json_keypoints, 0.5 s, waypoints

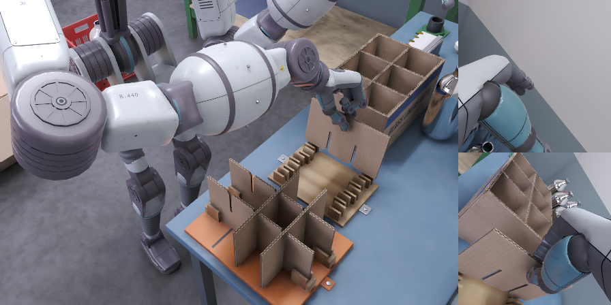R 543 213 898, 35 9 -93, 6 99 12, 0, tips 21 48 152, 25 68 155, 9 54 86. L 627 442 1160, 89 -21 -40, -26 -96 -9, 119, tips 21 14 152, 30 -130 154, 6 -130 154. Camera 930 -455 1603, -52 43 -74, 67 74 -5
{"right": {"points": [501.3, 202.6, 1010.4, 542.5, 203.1, 897.2, 543.8, 222.9, 899.5], "thumb": [20.8, 48.0, 152.2], "index": [24.7, 67.6, 154.7], "middle": [8.9, 54.0, 85.7]}, "left": {"points": [519.6, 467.3, 1207.9, 608.7, 375.6, 1154.0, 645.2, 509.2, 1166.6], "thumb": [21.4, 13.5, 151.9], "index": [29.9, -129.6, 153.6], "middle": [5.8, -130.1, 154.5]}}

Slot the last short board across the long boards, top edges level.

{"right": {"points": [501.8, 202.6, 1034.9, 542.8, 202.9, 921.7, 544.0, 222.9, 924.0], "thumb": [22.8, 59.5, 148.7], "index": [26.7, 55.4, 150.4], "middle": [8.9, 54.2, 79.8]}, "left": {"points": [519.3, 467.2, 1208.1, 608.3, 375.5, 1154.1, 644.9, 509.1, 1166.7]}}
